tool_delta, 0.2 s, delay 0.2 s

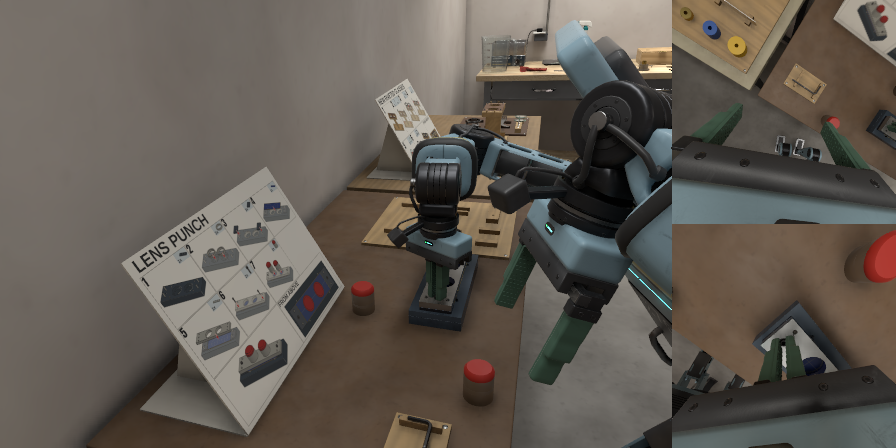R 150 500 808, 0 100 0, -65 0 76, 7. L 165 311 422, -34 94 2, 3 -1 100, 110. Base. Camera 556, -3 40 92, 100 7 0

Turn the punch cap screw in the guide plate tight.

R501501500500500605493 L500500500 B500500500
